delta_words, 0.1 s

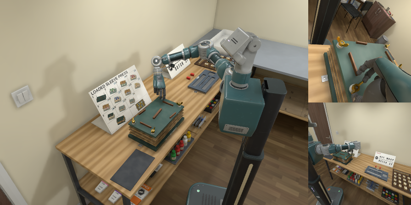R 46 915 1256, 0 100 0, 16 0 -99, 38, tips 14 25 122, 23 83 126, 1 71 121, -10 41 66, -22 40 59. Base. Camera 1062, 0 61 79, 100 0 0

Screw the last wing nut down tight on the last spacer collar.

R right 1 away 2 ccw 14 open 40t526475501i500517500m492524501r500500500l500500500 B501500500
